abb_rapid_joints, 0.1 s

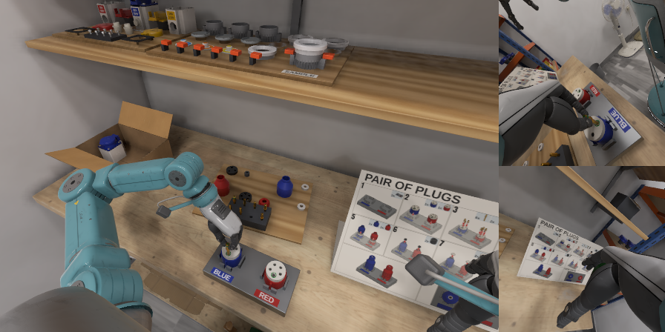R joints 118 21 -51 98 71 -113 66, 491 -75 342, 9 11 -99, 99 6 10, 96, tips 15 -12 123, 21 106 124, 4 106 125. L joints 139 96 -106 137 114 -71 -17, 340 281 123, 1 0 -100, -49 87 -1, 0, tips 16 -37 124, 16 -57 125, 6 -45 63. Torso joints 237. Base. Camera 202 -31 668, 42 64 -65, 84 -55 0
T_ROB_R: MoveAbsJ [117.8,20.8,-51.2,98.4,71.0,-113.4,66.0], vmax, fine, tool0;
T_ROB_R: g_MoveTo 96.0;
T_ROB_R: Set_thumb [15.0,-12.0,123.1];
T_ROB_R: Set_index [21.2,105.6,124.3];
T_ROB_R: Set_middle [4.0,106.3,125.3];
T_ROB_L: MoveAbsJ [138.9,95.5,-105.9,136.8,114.5,-71.3,-17.3], vmax, fine, tool0;
T_ROB_L: g_MoveTo 0.0;
T_ROB_L: Set_thumb [15.5,-37.0,124.4];
T_ROB_L: Set_index [16.4,-56.9,125.3];
T_ROB_L: Set_middle [6.2,-44.7,62.8];
Set_torso [236.9];
Set_base [0.0,0.0,0.0];

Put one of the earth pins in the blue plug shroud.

T_ROB_L: MoveAbsJ [136.6,96.7,-107.4,137.9,112.0,-69.1,-18.5], vmax, fine, tool0;
T_ROB_L: g_MoveTo 0.4;
T_ROB_L: Set_thumb [17.0,-47.8,121.2];
T_ROB_L: Set_index [17.4,-47.2,122.3];
T_ROB_L: Set_middle [6.2,-44.8,62.8];
Set_base [0.1,-0.2,0.0];
